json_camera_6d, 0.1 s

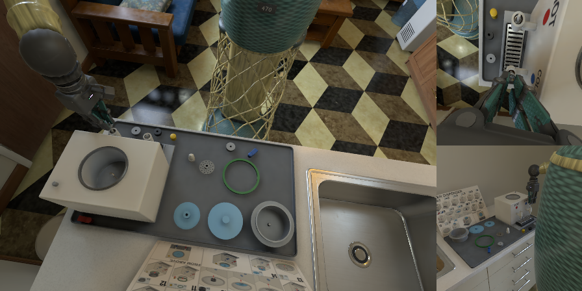R -342 -73 611, -5 46 88, -31 84 -46, 12. Base. Camera 708, 6 -46 -88
{"arm": {"position": [-0.342, -0.073, 0.611], "rotation": [0.951, 0.294, -0.099, -0.306, 0.835, -0.457], "gripper": 0.012}, "base": [0.000, 0.000, 0.000]}

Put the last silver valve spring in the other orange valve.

{"arm": {"position": [-0.345, -0.072, 0.611], "rotation": [0.950, 0.296, -0.095, -0.306, 0.834, -0.458], "gripper": 0.000}, "base": [0.000, 0.000, 0.000]}
